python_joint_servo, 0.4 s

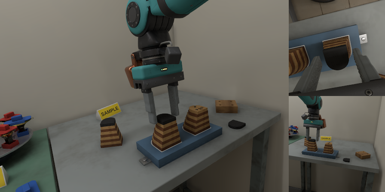R joints -32 -7 114 1 79 6, 475 259 101, -9 -4 -100, -43 90 0, 55. Camera 93 328 263, 96 -7 -28, -10 -99 -11
arm.servo_j([-0.554, -0.128, 1.982, 0.013, 1.383, 0.102])
arm.gripper.move(0.055)

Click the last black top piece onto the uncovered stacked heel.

arm.servo_j([-0.437, -0.167, 1.945, -0.006, 1.438, -0.020])
